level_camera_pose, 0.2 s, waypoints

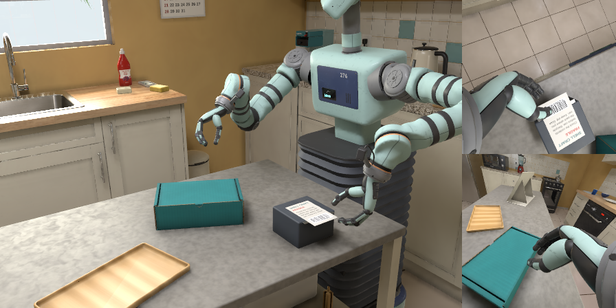R -74 414 1248, 6 84 -54, -99 0 -10, 18, tips 13 24 104, 18 54 105, 3 55 105. L 248 500 945, -78 54 33, -32 -79 53, 30, tips 13 -18 104, 18 -61 105, 4 -61 106. Base. Camera 605, -1 34 94, 100 3 0
R482604562506584446401500490018t500500500i500500500m500500500 L562625486422554533468421553030t500500500i500500500m500500500 B500500500

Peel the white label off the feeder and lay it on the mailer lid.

R481604562506584446401500490017 L561626487422554533468421553030
